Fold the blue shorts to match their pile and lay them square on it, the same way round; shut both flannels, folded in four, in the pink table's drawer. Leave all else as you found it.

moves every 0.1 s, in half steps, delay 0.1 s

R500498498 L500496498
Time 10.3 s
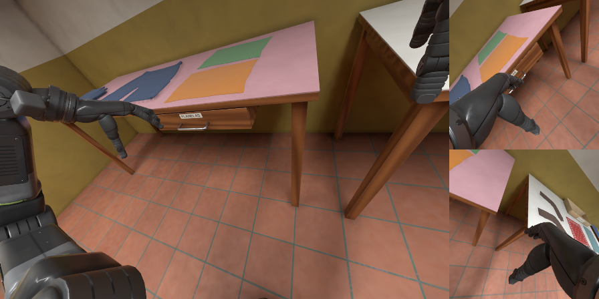C543 R544527293499600500560501580096t515488623i521606624m504606625r487607622l472604602e583502219 L426548324500600500440500420096t515512623i521394624m504394625r487393622l472396602e367554272 E541524

R500494496 L500494496
R498486494e498498506 L500486496e502496506
R498474494502500500500e498494506 L498476494502500500500e502490508
R496464494e496484504 L498466494e498478504
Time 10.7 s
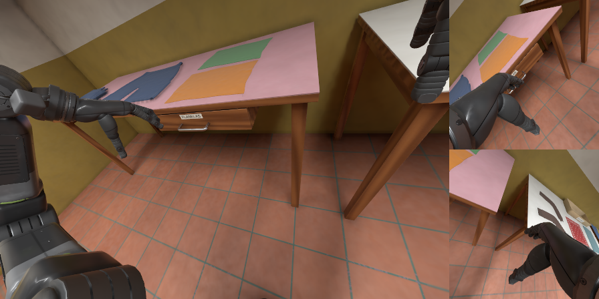C543 R545527294499600500561500580096t515488623i521606624m504606625r487607622l472604602e583504220 L427548325500600500439500420096t515512623i521394624m504394625r487393622l472396602e369556275 E541524

R498458494502500498500e492476502 L498460494502500498500e496466500
R498450494e488468500 L500452496e496456502
R500448496e486466500 L500446498e498452506
R500446498e486464498 L500444498e500450506
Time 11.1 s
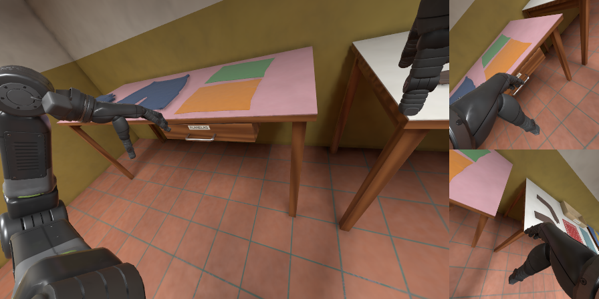C540 R550530299500600501562499579096t515488623i521606624m504606625r487607622l472604602e586510225 L433552333501600501438501421096t515512623i521394624m504394625r487393622l472396602e374561285 E541524

R500450498e486460496 L500448496e494446498
R502450496e486458492 L500450496e492444492
R500452496e486460492 L500452498e492446494
R500462498e488466494 L502460498e494454494
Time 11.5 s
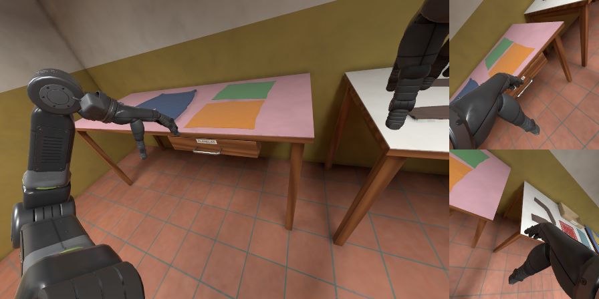C537 R557534306500600501563499578096t515488623i521606624m504606625r487607622l472604602e589516230 L440556341501600501437501422096t515512623i521394624m504394625r487393622l472396602e379564294 E541524

R500458500e486464494 L502456498e494452496
R500462498e488466494 L502460498e492456492
R500458496e488466494 L500458498e494456494
R500454496e486462494 L500454498e494450494
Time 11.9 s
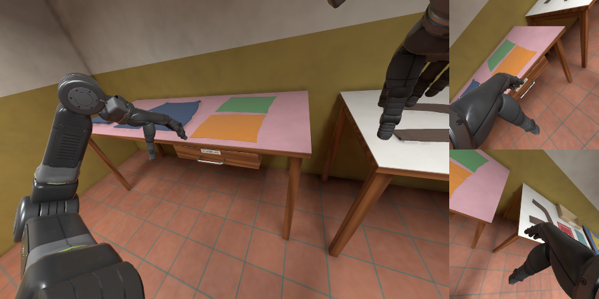C535 R563539312500600501564499577096t515488623i521606624m504606625r487607622l472604602e592523234 L447561348501600501436501423096t515512623i521394624m504394625r487393622l472396602e384568300 E541524

R502452498e484458495 L500452498e492446492
R502458498e486462494 L500456496e492448492
R502460498e486464496 L502458498e494452494
R502460498e486466496 L502458498e494454494
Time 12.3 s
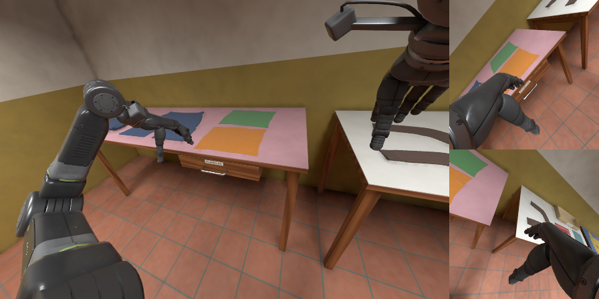C532 R568542317500600501564499577096t515488623i521606624m504606625r487607622l472604602e594525237 L452563354501600501436501423096t515512623i521394624m504394625r487393622l472396602e387567305 E541524

R502462498e488466496 L502460498e494456494
R500462498e488466496 L500460498e494456494
R500460496e486464497 L500458498e494454492
R500456498e486464499 L500456496e494452494
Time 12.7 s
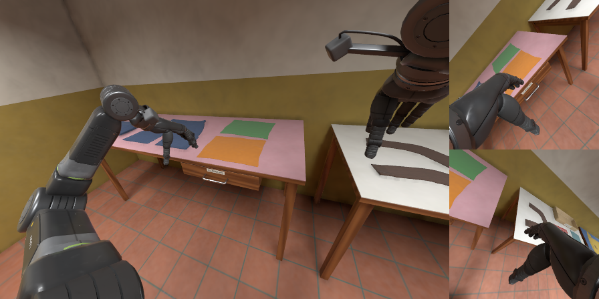C530 R573545322500600501565499576096t515488623i521606624m504606625r487607622l472604602e596529241 L457566360501600501435501424096t515512623i521394624m504394625r487393622l472396602e391570310 E541524

R502458498e486464499 L502456498e496450496
R500458498e486466501 L502456498e496454496
R502462498e488466499 L502460498e496456496
R502462498500500502500e488468501 L500460498e496458496
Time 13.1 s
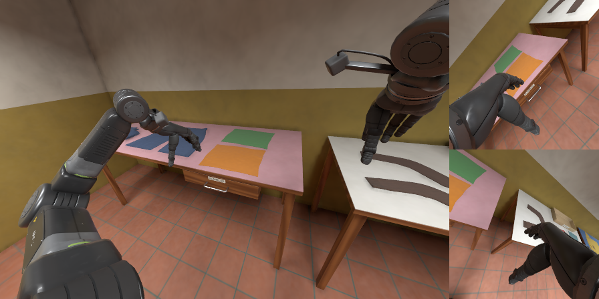C529 R577546326500600501565499576096t515488623i521606624m504606625r487607622l472604602e597531244 L461567364501600501435501424096t515512623i521394624m504394625r487393622l472396602e394568313 E541524

R502464498e488470501 L500464498500500502500e498460498
R502466498e490472502 L502466498e498464498
R502464498e490468502 L502462498e496458496
R500456498e488464503 L502454498e496450494
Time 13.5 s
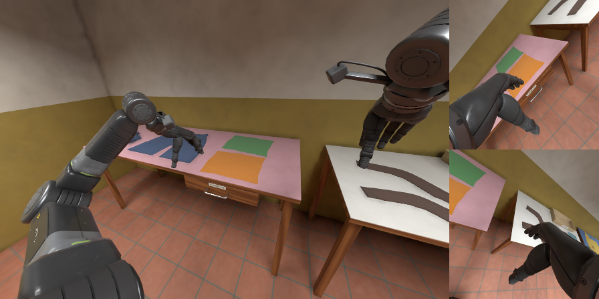C527 R580548329499600501565500576096t515488623i521606624m504606625r487607622l472604602e598534246 L464569367500600501435501424096t515512623i521394624m504394625r487393622l472396602e396569316 E541524

R500452498500500500500e486462505 L502450498e496446496
R502452498e486464505 L502450498500500500500e498448498
R504458498e488468505 L502456498e498454498
R502464498e490474506 L502462498e498464498
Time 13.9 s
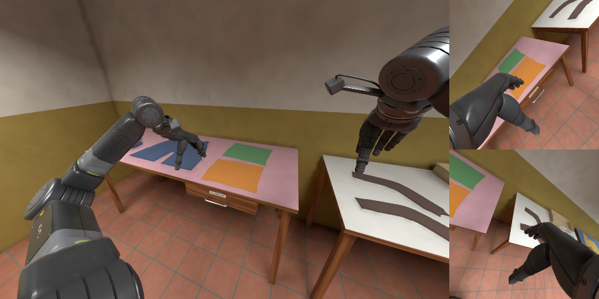C526 R583549333499600500565500576096t515488623i521606624m504606625r487607622l472604602e599537250 L467570371500600500435500424096t515512623i521394624m504394625r487393622l472396602e398569319 E541524

R502470498e492478506 L502468498e498468496
R502476498e494482506 L500474498500500500500e498472496
R502484498e494494508 L500484498e500484498
Re494504510 Le504498502
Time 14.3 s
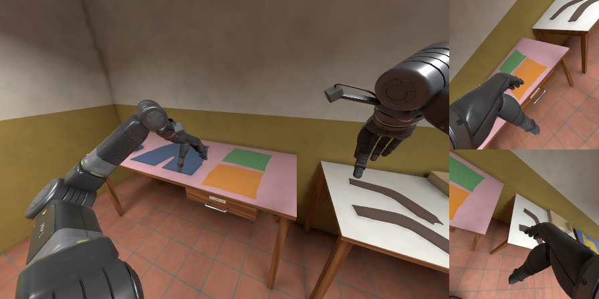C525 R585552334500600500565500576096t515488623i521606624m504606625r487607622l472604602e599541252 L468573372500600500435500424096t515512623i521394624m504394625r487393622l472396602e399569320 E541524

hold
hold
L502496496
hold
hold
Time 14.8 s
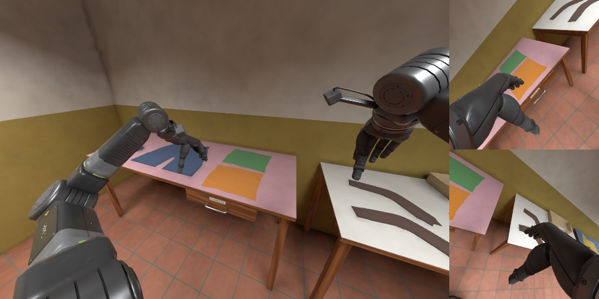C525 R585552335500600500565500576096t515488623i521606624m504606625r487607622l472604602e599542253 L469573372500600500435500424096t515512623i521394624m504394625r487393622l472396602e400570320 E541524

B500502501
B501506503
B502513506
R496498502498500500500 B503521509
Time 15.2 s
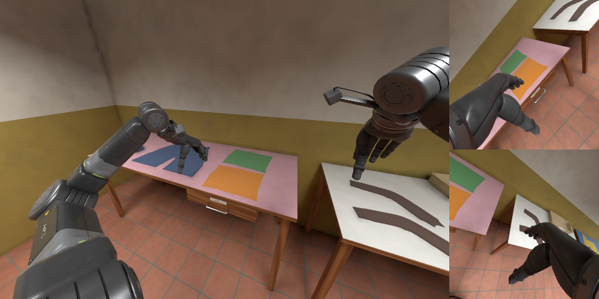C525 R584552335499600501565500576096t515488623i521606624m504606625r487607622l472604602e598542254 L468573373500600500435500424096t515512623i521394624m504394625r487393622l472396602e399571321 E541524

B504528511
B505534514
B505539517
R500498498 B506544519
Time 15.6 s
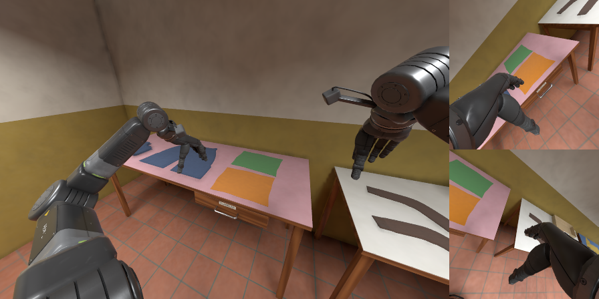C525 R584552335499600500565501576096t515488623i521606624m504606625r487607622l472604602e598542254 L468573373500600500435500424096t515512623i521394624m504394625r487393622l472396602e399571320 E541524

B506548521
B506552522
B507555524
B507557525
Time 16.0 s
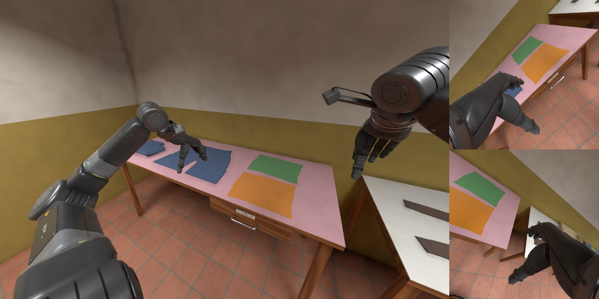C525 R584552335499600500565501576096t515488623i521606624m504606625r487607622l472604602e600542250 L468573373500600500435500424096t515512623i521394624m504394625r487393622l472396602e402571319 E541524

B507557525
B507558524
B507557524
B507555524
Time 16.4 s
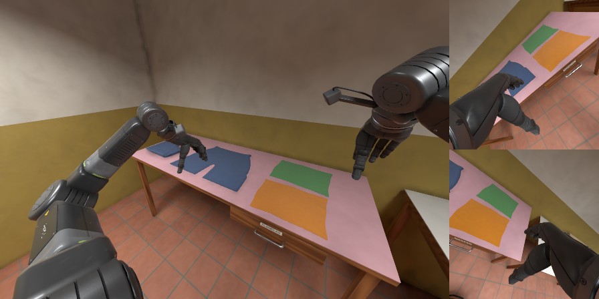C525 R584552334499600500565501576096t515488623i521606624m504606625r487607622l472604602e599542253 L469573372500600500435500424096t515512623i521394624m504394625r487393622l472396602e400570320 E541524

B507552523
B507549521
B506544519
B505540517
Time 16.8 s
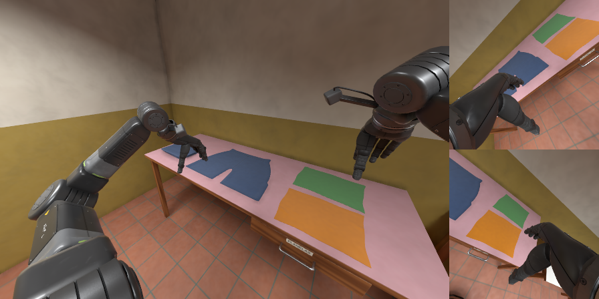C525 R585552334499600499565501576096t515488623i521606624m504606625r487607622l472604602e599542252 L469573372500600500435500424096t515512623i521394624m504394625r487393622l472396602e400570320 E541524

B504534515
B504529513
B503522510
B502515506
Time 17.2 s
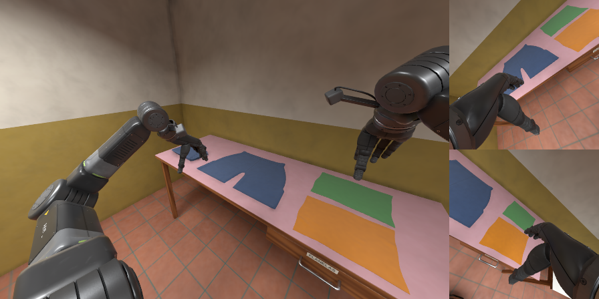C525 R585552334499600500565501576096t515488623i521606624m504606625r487607622l472604602e600542252 L469573372500600500435500424096t515512623i521394624m504394625r487393622l472396602e401570320 E541524

B501507503
B501503501
B501503500
B502507500
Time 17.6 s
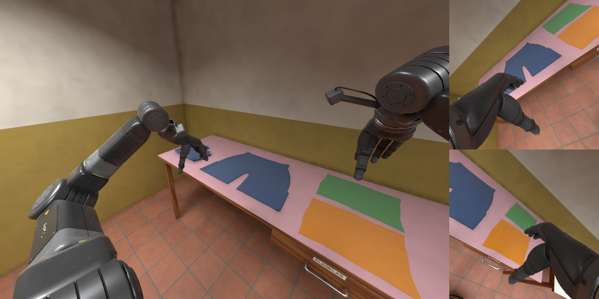C525 R585552334499600500565501576096t515488623i521606624m504606625r487607622l472604602e599542253 L469572372500600500435500424096t515512623i521394624m504394625r487393622l472396602e400570321 E541524

B504512500
B505517500
B506520500
B507524500
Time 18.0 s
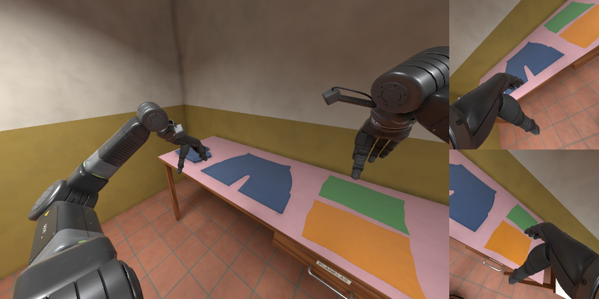C525 R584552335500600500565501576096t515488623i521606624m504606625r487607622l472604602e599542252 L468573373500600500435500424096t515512623i521394624m504394625r487393622l472396602e401571319 E541524

B508527500
B508531500
B509534500
B510537500
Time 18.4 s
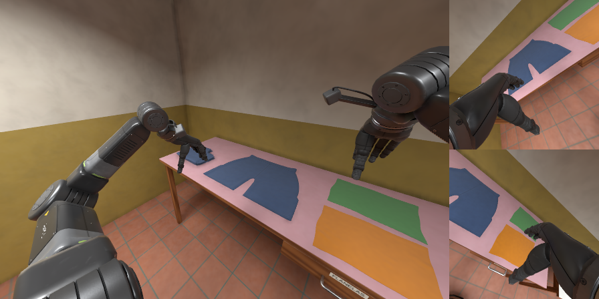C525 R584552335499600500565501576096t515488623i521606624m504606625r487607622l472604602e598542254 L468573373500600500435500424096t515512623i521394624m504394625r487393622l472396602e399570321 E541524

B512541500
B513544500
B513546500
B514549500
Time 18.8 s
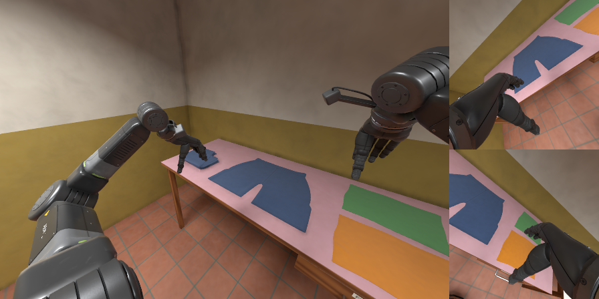C525 R584552335499600500565501576096t515488623i521606624m504606625r487607622l472604602e598542253 L468573373500600500435500424096t515512623i521394624m504394625r487393622l472396602e400571320 E541524

B514551500
B515553500
B516555500
B516557500
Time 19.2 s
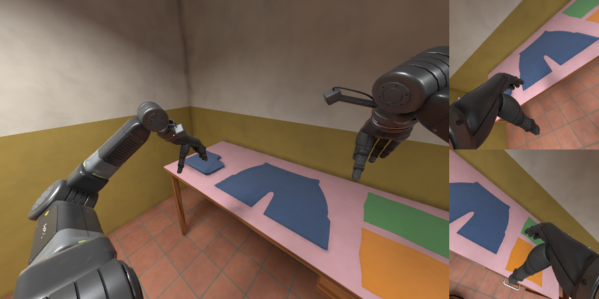C525 R584552335499600500565501576096t515488623i521606624m504606625r487607622l472604602e600542251 L468573372500600500435500424096t515512623i521394624m504394625r487393622l472396602e402570318 E541524

B516558500
B517560499
B518560499
B517559500
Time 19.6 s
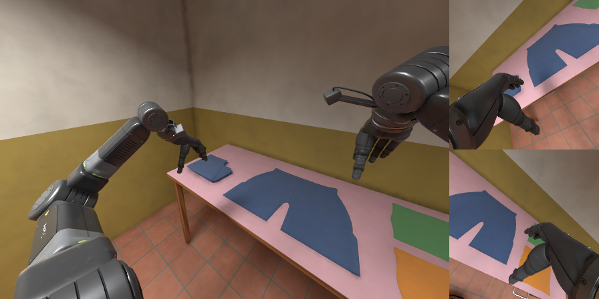C525 R584552335500600500565501576096t515488623i521606624m504606625r487607622l472604602e601542250 L469573372500600500435500424096t515512623i521394624m504394625r487393622l472396602e402570317 E541524

B517561500
B517561500
B517561500
B517560500
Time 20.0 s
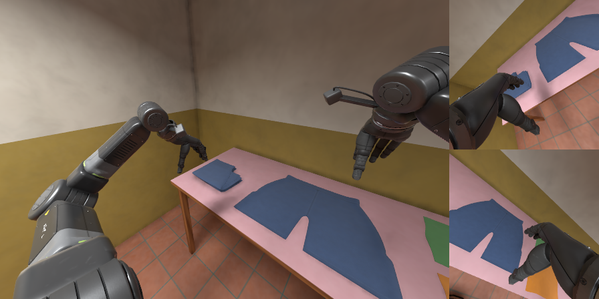C525 R584552335499600500565501576096t515488623i521606624m504606625r487607622l472604602e599542253 L469573372500600500435500424096t515512623i521394624m504394625r487393622l472396602e400570321 E541524

B517559500
B517557500
B516557500
B515555500
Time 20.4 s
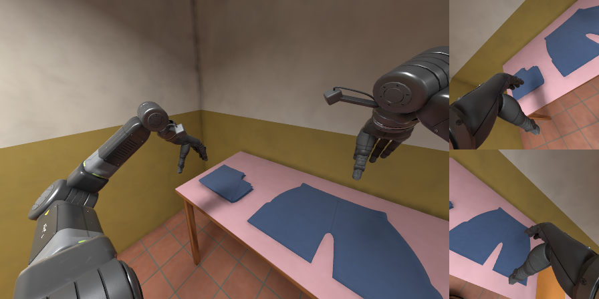C525 R585552334499600500565501576096t515488623i521606624m504606625r487607622l472604602e599542253 L469573372500600500435500424096t515512623i521394624m504394625r487393622l472396602e400570320 E541524

B515552500
B515551500
B514549500
B513547500
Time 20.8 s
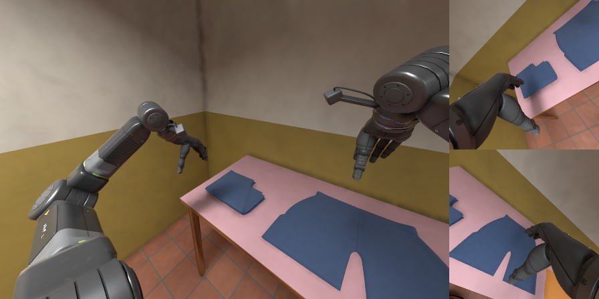C525 R585552334499600500565501576096t515488623i521606624m504606625r487607622l472604602e599542253 L469573372500600500435500424096t515512623i521394624m504394625r487393622l472396602e400570320 E541524

B512543500
B511540500
B511538500
B510534500
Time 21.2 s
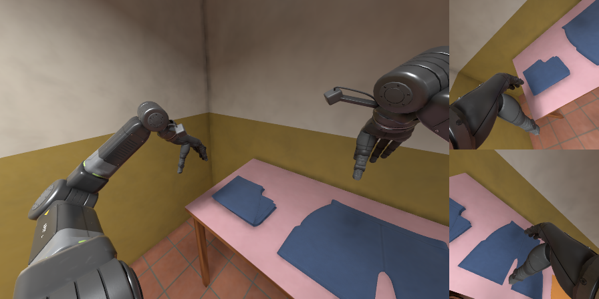C525 R585552334499600500565501576096t515488623i521606624m504606625r487607622l472604602e600542251 L469573372500600500435500424096t515512623i521394624m504394625r487393622l472396602e401570319 E541524

B509531500
B508527500
B507523500
B505519500
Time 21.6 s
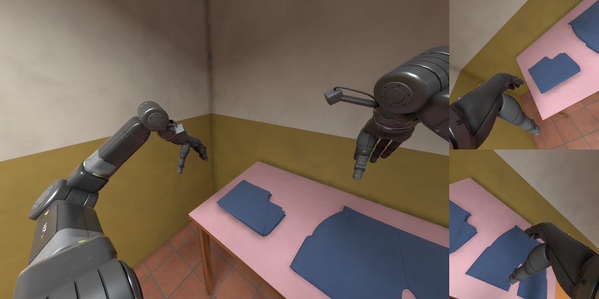C525 R585552334499600500565501576096t515488623i521606624m504606625r487607622l472604602e599542252 L469573372500600500435500424096t515512623i521394624m504394625r487393622l472396602e400570320 E541524

B504515500
B503512500
B502508500
hold
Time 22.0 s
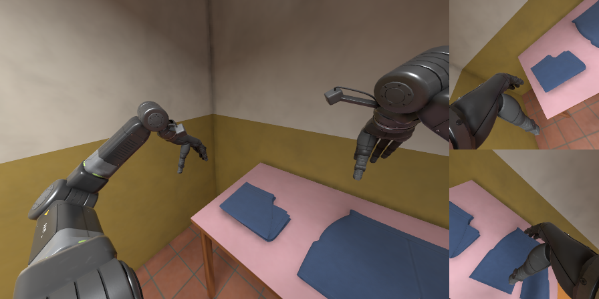C525 R585552334499600500565501576096t515488623i521606624m504606625r487607622l472604602e599542253 L469573372500600500435500424096t515512623i521394624m504394625r487393622l472396602e400570320 E541524

hold
hold
E496503
E476515
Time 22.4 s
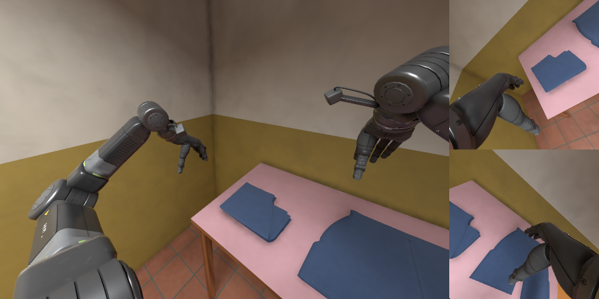C526 R583552335499600500564501577096t515488623i521606624m504606625r487607622l472604602e598542254 L467572372500600500436500423096t515512623i521394624m504394625r487393622l472396602e399570320 E541525

E445533
E413552
E394564
E394565
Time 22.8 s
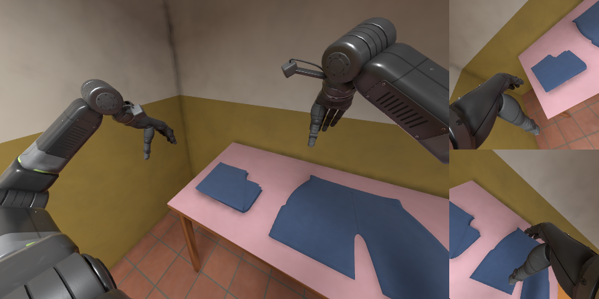C538 R540547359500600499533501594096t515488623i521606624m504606625r487607622l472604602e583537288 L418568352500600500467500406096t515512623i521394624m504394625r487393622l472396602e373565279 E520537

E413553
E446533
hold
hold
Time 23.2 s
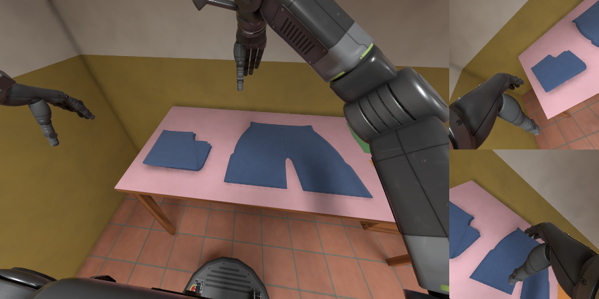C547 R508544366500600499510501600096t515488623i521606624m504606625r487607622l472604602e567534307 L392565331500600500490500400096t515512623i521394624m504394625r487393622l472396602e365562249 E506545

hold
hold
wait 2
R498502492500496500500t500503501i500497501m500497500r500497500l500498501 L502500500t500497501i500503501m500503500r500503500l500502501
R491508484500490500500t500508501i500492501m500491500r500491500l500494503e510500497 L502506504500502500500t500492501i500508501m500509500r500509500l500506503
